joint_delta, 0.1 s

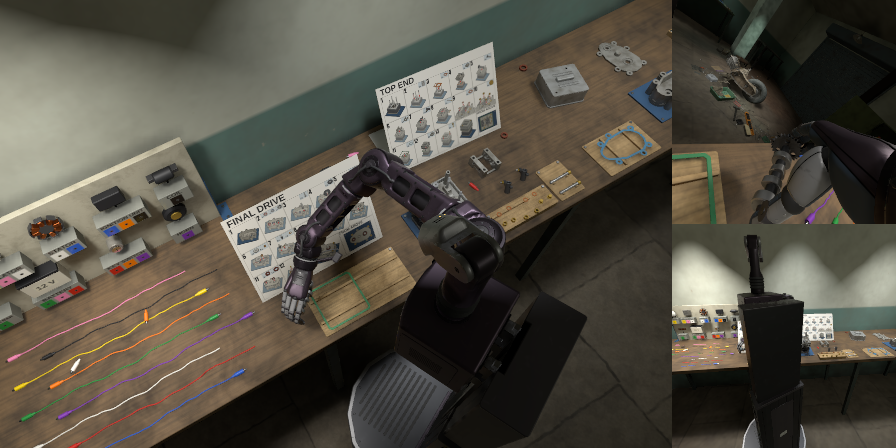R joints 78 22 -126 83 -18 29 75, 410 42 108, -6 22 -97, -27 94 23, 81, tips 14 -11 103, 18 96 100, 3 92 104, -11 89 102, -24 88 86. Torso joints 797. Base. Camera 16 325 1407, 31 -36 -88, -81 -58 -5

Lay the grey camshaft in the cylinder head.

R545594471613491458509496t498522503i499489504m501491501r500496501l500500500 B500500500
